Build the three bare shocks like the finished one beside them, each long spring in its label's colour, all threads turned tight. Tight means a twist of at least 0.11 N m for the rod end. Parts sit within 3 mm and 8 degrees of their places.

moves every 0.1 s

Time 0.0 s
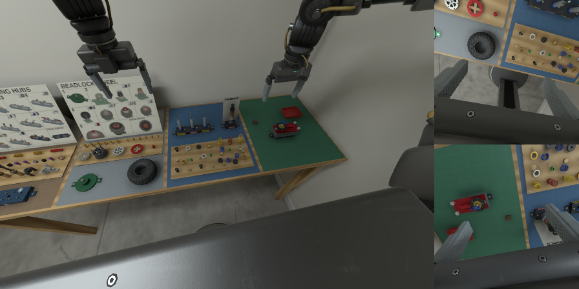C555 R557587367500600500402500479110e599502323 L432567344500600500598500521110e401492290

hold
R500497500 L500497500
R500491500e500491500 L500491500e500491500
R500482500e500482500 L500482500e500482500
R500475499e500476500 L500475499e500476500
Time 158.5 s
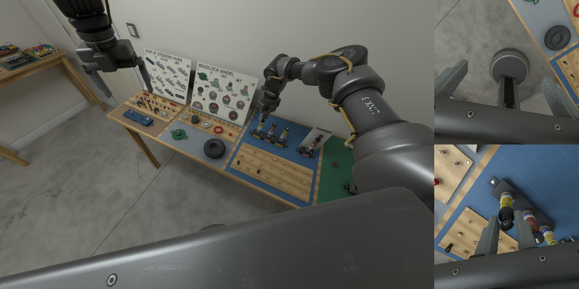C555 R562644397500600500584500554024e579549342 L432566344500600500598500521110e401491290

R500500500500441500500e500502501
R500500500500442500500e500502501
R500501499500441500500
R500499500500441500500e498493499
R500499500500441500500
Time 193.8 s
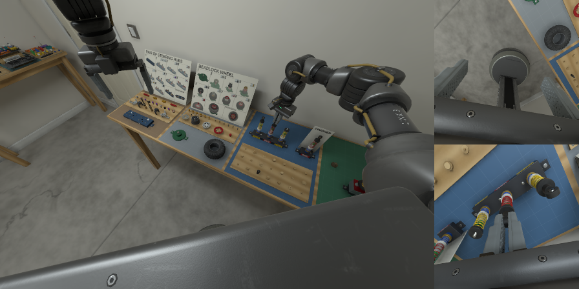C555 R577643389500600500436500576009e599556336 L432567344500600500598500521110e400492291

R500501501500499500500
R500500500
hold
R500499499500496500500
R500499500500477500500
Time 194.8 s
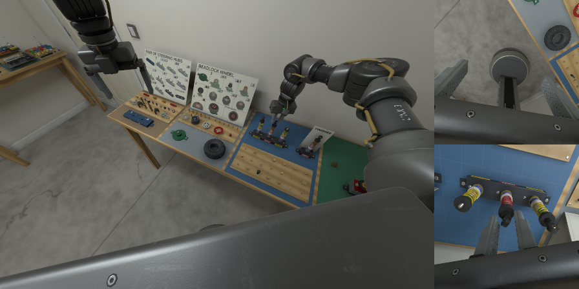C555 R577643389500600500400500494024e598552337 L432567344500600500598500521110e400492291

R500499500500443500500e497488500
R501500499500443500500
R500500500500443500500
R500500500500443500500
R500500500500443500500
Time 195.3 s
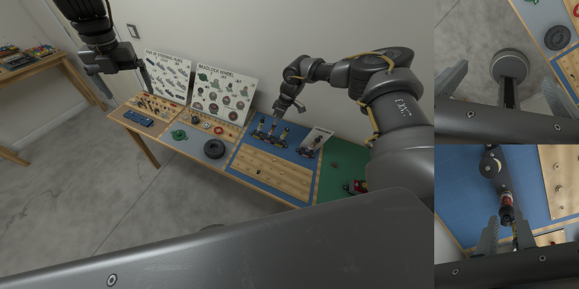C555 R577643389500600500453500412024e597547337 L432567344500600500598500521110e400492291

R500500500500442500500e499495501
R500500500500442500500
R500500500500443500500e502501501
R500499500500443500500e502502500
R500500500500443500500
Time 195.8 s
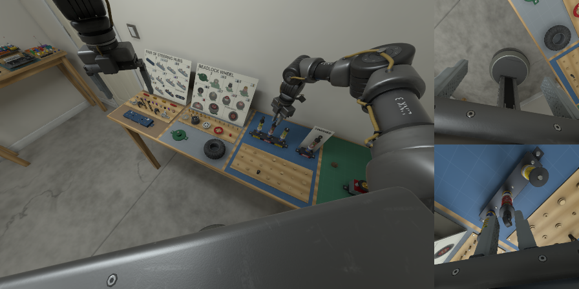C555 R578643389500600500550500414024e597546337 L432567344500600500598500521110e400492291

R500500500500442500500e501499501
R499499499500443500500e501503499
R500500499500442500500
R500500500500443500500e501499501
R500500500500442500500e501502500
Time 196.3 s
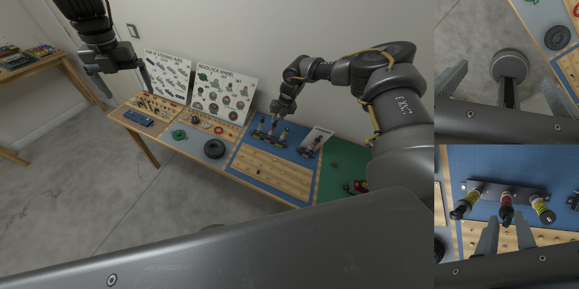C555 R577643389500600500600500499024e596545337 L432567344500600500598500521110e400492291

R500500500500442500500
R500500500500442500500e500501500
R500499500500443500500
R501500499500443500500e502500500
R500500500500442500500e501501500
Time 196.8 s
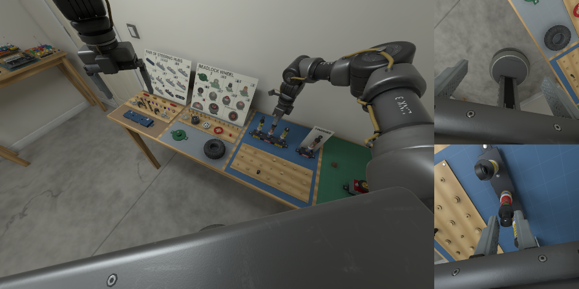C555 R577643389500600500553500585024e596545337 L432567344500600500598500521110e400492291

R500500500500442500500
R499500500500442500500
R499498500500443501500
R500499499500445500500
R500498500500457500500
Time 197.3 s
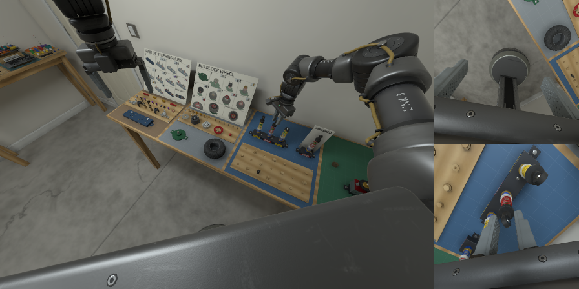C555 R577642389500600500456500590024e595541338 L432566344500600500598500521110e401492290

R500498500500473500500
R500498500500487500500
hold
hold
R500500500500500500476
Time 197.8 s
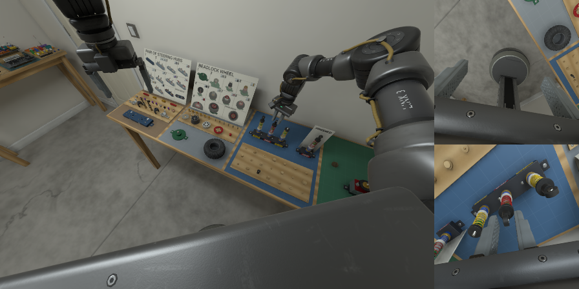C555 R577641389500600500435500576024e594539338 L432566344500600500598500521110e401492290

hold
hold
hold
hold
hold
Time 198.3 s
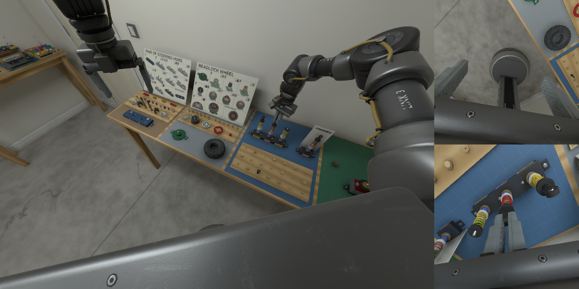C555 R578641389500600500435500576007e594539338 L432566344500600500598500521110e401492291

R499500500500504500500
R499500500500524500500
R499500500500545500500
R499500500500556500500
R499500500500559500500
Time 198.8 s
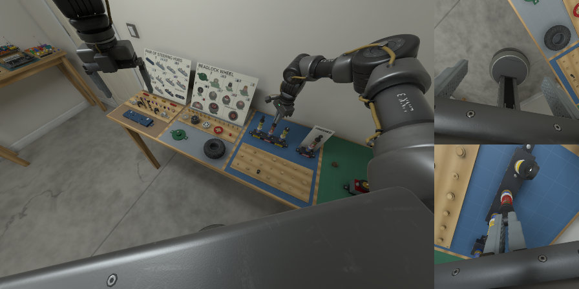C555 R577641389500600500491500600007e596542337 L432566344500600500598500521110e400492290

R499500500500559500500
R499500500501559500500
R499500501501559500500
R499500501500559500500
R499500501500559501500
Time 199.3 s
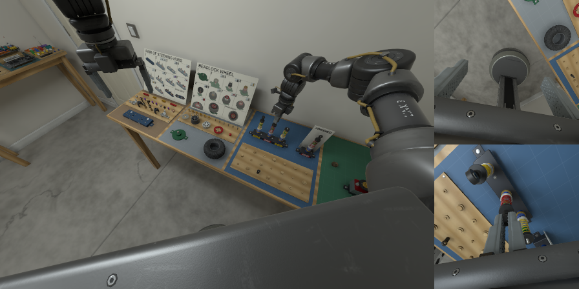C555 R577641389500600500582500557007e598548337 L432566344500600500598500521110e400492291

R499500501501560500500
R499500501501559500500e502503500
R500500501501559500500
R500500501501558500500e501500499
R500500501500559500500e499500500
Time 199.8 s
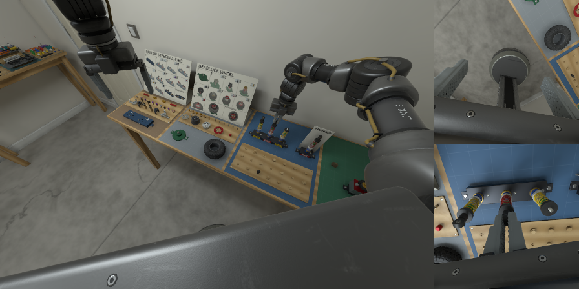C555 R578642389500600500594500467007e599552337 L432567344500600500598500521110e400492291

R500500501500558500500e499499500
R500499501500558500500e499498500
R500499501500559500500
R500499501500560500500e500500500
R500499501500559500500e499497500
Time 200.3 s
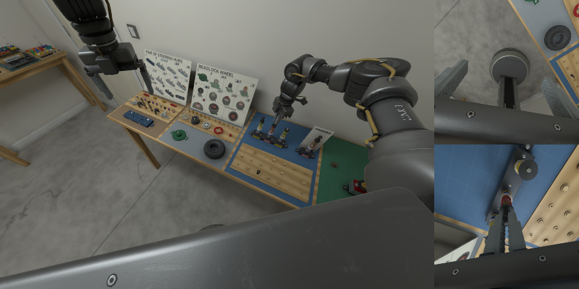C555 R577642389500600500508500400007e599552337 L432568344500600500598500521110e400492291

R500499500500558499500
R500499500500558499500e499498500
R500499500500560500500
R500499500500559500500e500499501
R500499500500559500500e500499500
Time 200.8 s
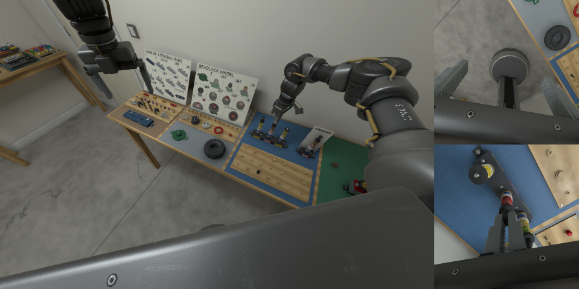C555 R578642389500600500418500443007e599552336 L432567344500600500598500521110e400492291

R500499500500559500500e500499500
R500499500500559500500e500499501
R500499500500559500500
R499499500500559500500
R499499500500558500500e501507499
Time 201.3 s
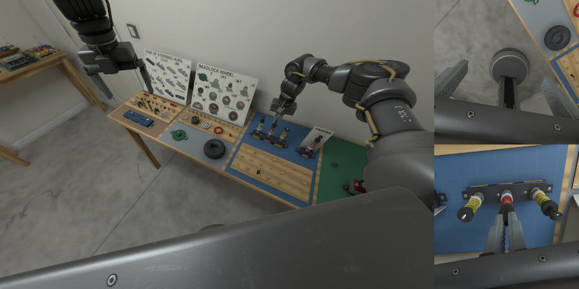C555 R577642389500600500409500542007e599553336 L432567344500600500598500521110e400492291

R499499500500555500500
R499499500500536500500
R499499500500515500500
hold
hold
R499499500500499500517
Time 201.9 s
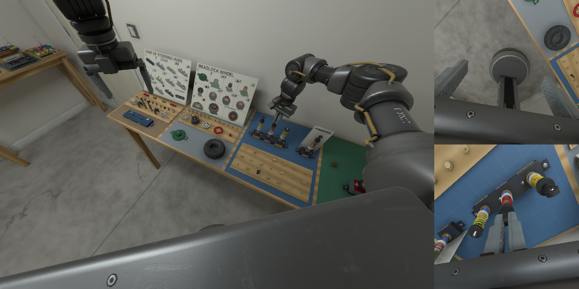C555 R577642389500600499435500576007e599555336 L432567344500600500598500521110e400492291

hold
hold
R500500499500500500500
R501500499500496500500
R501500500500477500500
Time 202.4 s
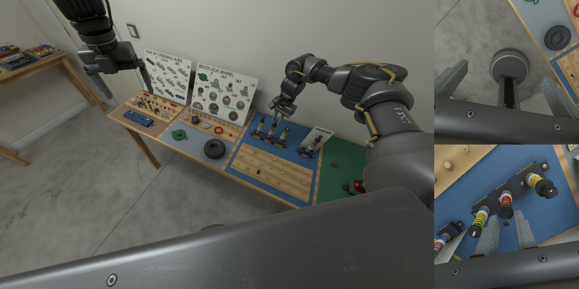C555 R577642389500600500434500575024e599555336 L432567344500600500598500521110e401492291

R501500500500456500500
R500500500500444500500e498490501
R499500500500441500500
R499499500500441500500
R500499499500441500500e499489502
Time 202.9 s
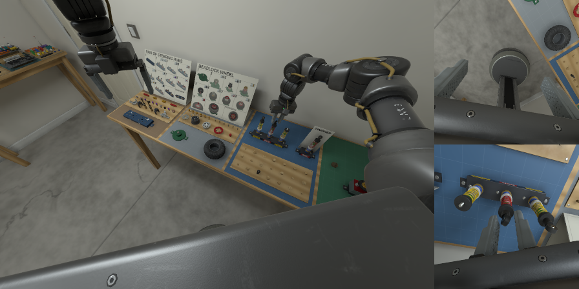C555 R577642389500600500400500493024e598551337 L432567344500600500598500521110e400492291

R501499499500441500500
R501500500500441500500
R500500500500441500500
R499500500500441500500
R500500500500441500500
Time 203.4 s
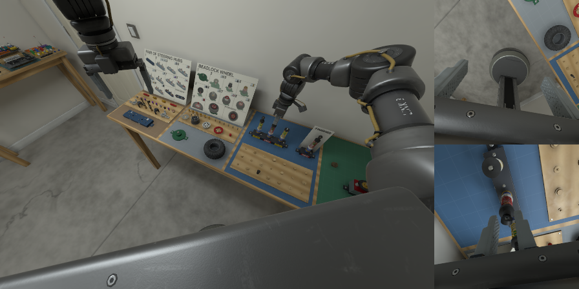C555 R578642389500600500448500415024e597546337 L432567344500600500598500521110e400492291

R500499500500441500500e499497500
R500499500500441500500e502502500
R500500499500441500500
R500500500500442500500e502499501
R500500500500442500500e501501500
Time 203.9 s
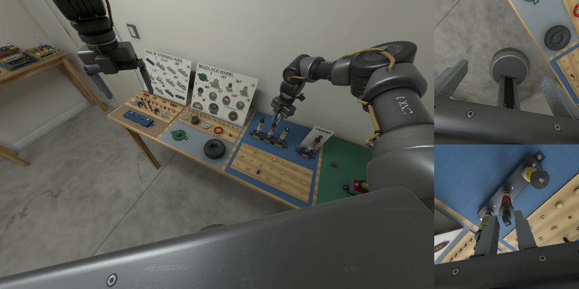C555 R577642389500600500557500418024e596545337 L432567344500600500598500521110e400492291

R500500500500441500500
R500500500500441500500e501500500
R499499500500441500500e502503500
R501500500500441500500
R500500500500441500500e499499500
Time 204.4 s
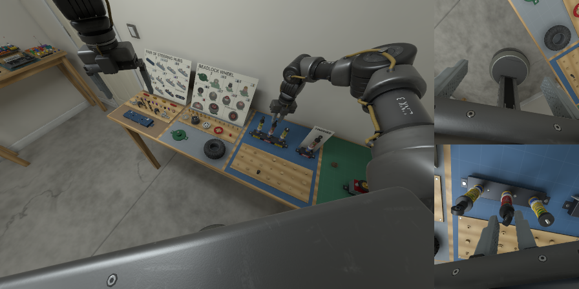C555 R577642389500600500600500497024e597545337 L432567344500600500598500521110e400492291

R500500500500440500500e501501500
R500500499500441500500
R500500500500441500500e502499501
R499500500500442500500e502502501
R500500500500442500500
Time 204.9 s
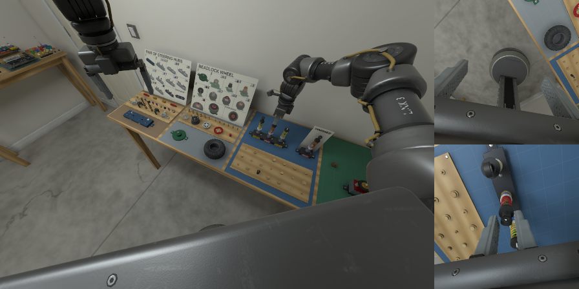C555 R577642389500600500543500590024e597546337 L432568344500600500598500521110e400492291

R500500499500441500500e500498500
R500499500500441500500
R500500500500441500500
R499500500500445500500
R500499499500465500500
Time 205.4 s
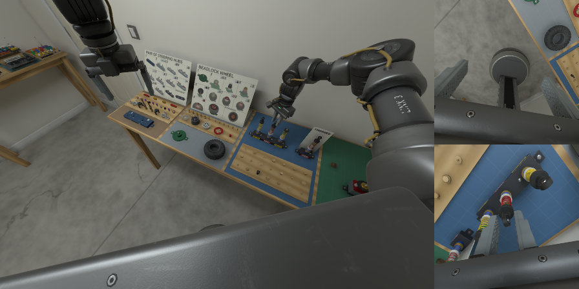C555 R577644389500600500445500583024e595544338 L432569344500600500598500521110e400493291

R501499500500486500500
hold
R500500500
R499500499500500500476e496495501
Re496495501
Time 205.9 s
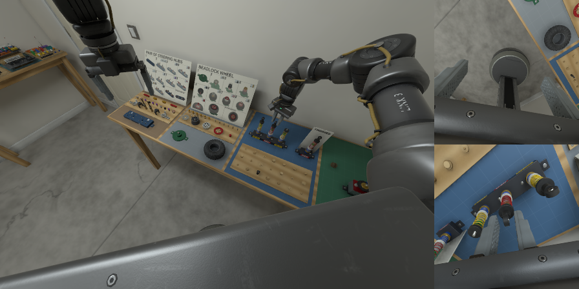C555 R577644389500600500435500576023e594542338 L432569344500600500598500521110e400493291

R500499500
hold
R500500501500504500500
R500500501500524500500
R500500501500545500500
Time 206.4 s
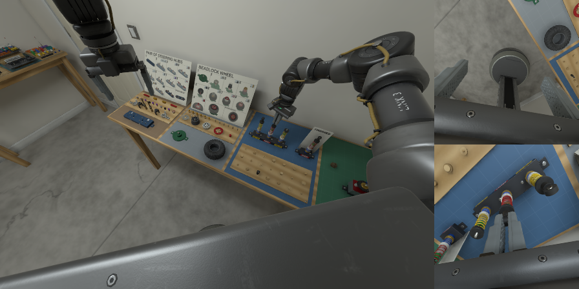C555 R577644389500600500445500583007e594542338 L432569344500600500598500521110e400493291

R500500501500556500500
R500500501500558500500
R500500500500559500500
R500500500501560500500
R500500500500559500500
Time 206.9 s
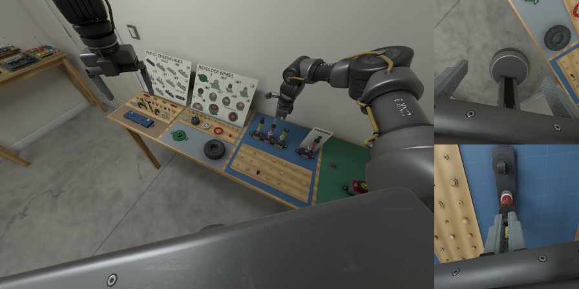C555 R577644389500600500543500590007e597548337 L432569344500600500598500521110e400493291

R500500500500559500500
R500499500500558500500
R500499500500559500500
R500499500500559500500e501505500
R500499500500558500500
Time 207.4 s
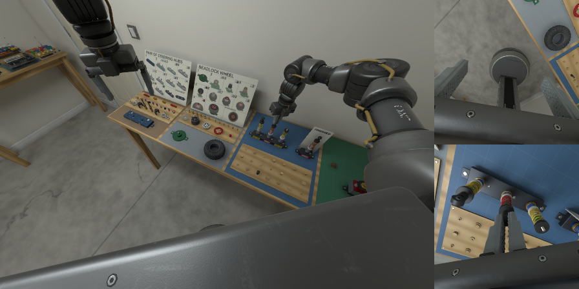C555 R578644389500600500600500508007e599553336 L432569344500600500598500521110e400493291

R500499500500558500500e500500500
R499499500500559500500e500500499
R499499500500559500500e499497501
R499499500500559500500e499498501
R499499500500559500500e499498501
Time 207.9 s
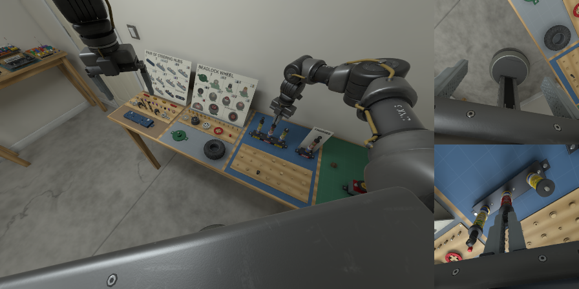C555 R577644389500600500557500418007e598553336 L432569344500600500598500521110e400493291

R499499500500559500500e500499499
R499499500500559500500e499498502
R499499500500559500500
R499499500500558500500e500500500
R499499500500558500500e499498502
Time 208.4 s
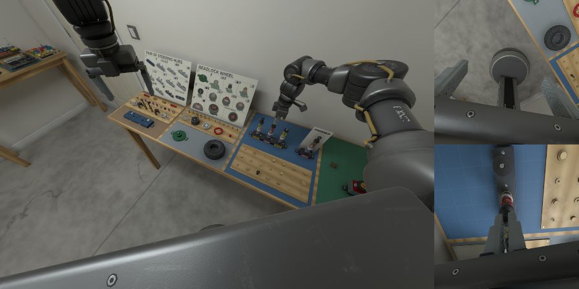C555 R577644389500600500458500409007e598553336 L432569344500600500598500521110e400493291

R499499500500559500500e499497502
R499499500500559500500
R499499501500559500500e499502501
R499499501500559500500e499499500
R500499501500558500500
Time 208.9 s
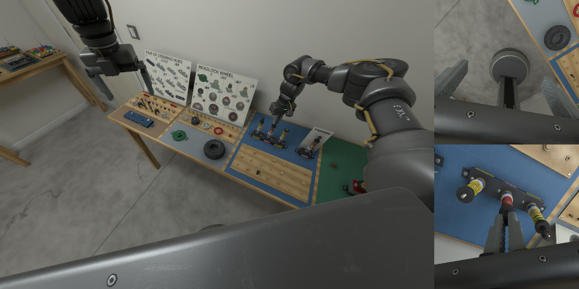C555 R577643389500600499400500492007e598552337 L432568344500600500598500521110e400493291

R500499501500559500500e501506499
R500499501501559500500
R500499501501555500500
R500499501501536500500
hold
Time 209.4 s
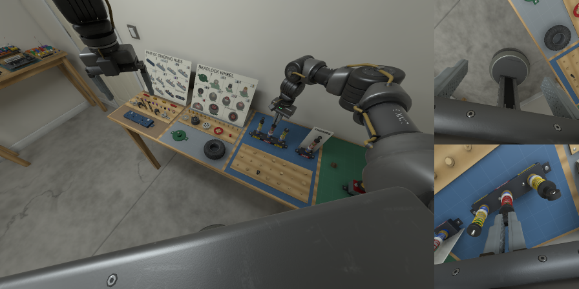C555 R577644389500600499431500572007e599556336 L432569344500600500598500521110e400493291

hold
R500499501500500500500
hold
hold
R500499501501499500517
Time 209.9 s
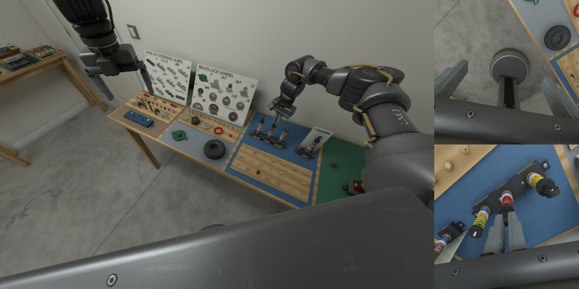C555 R578644389500600499435500576007e599557336 L432568344500600500598500521110e400493291

hold
hold
R500499500500500500500
R500500499500496500500
R500500499500477500500e500494500
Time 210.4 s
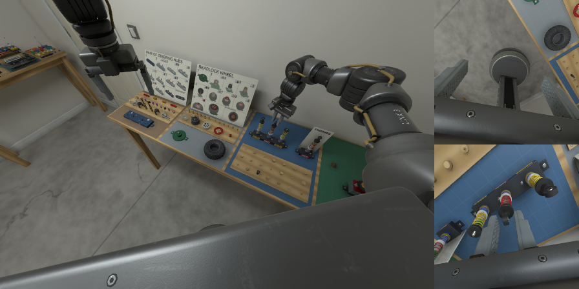C555 R577643389500600500435500576024e599556336 L432569344500600500598500521110e400493291

R500500499500455500500
R500499500500443500500
R500500500500441500500
R500500500500442500500e497488502
R500500499500442499500
